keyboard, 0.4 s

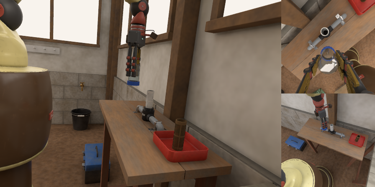R -25 53 852, 0 100 0, -37 0 -93, 50. Camera 270, 2 17 98, 100 -10 0

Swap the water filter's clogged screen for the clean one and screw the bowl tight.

> d65 r19 s16 e4 x16
